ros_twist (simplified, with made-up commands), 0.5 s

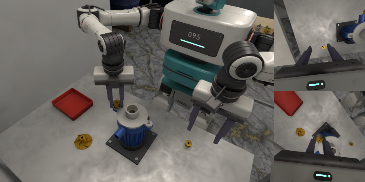R 460 -136 201, 0 0 -100, -64 77 0, 27. L 426 186 259, 0 0 -100, 5 -100 0, 70. Base. Camera 785 188 708, -59 -41 -69, -59 81 2

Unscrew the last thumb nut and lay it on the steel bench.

right_twist: {linear: {x: -0.001, y: 0.000, z: -0.001}, angular: {x: 0.00, y: -0.01, z: -0.39}}
right_gripper: {position: 0.039}
left_twist: {linear: {x: 0.000, y: 0.000, z: 0.000}, angular: {x: 0.00, y: 0.00, z: 0.00}}
left_gripper: {position: 0.070}
cmd_vel: {linear: {x: 0.000, y: 0.000}, angular: {z: 0.000}}
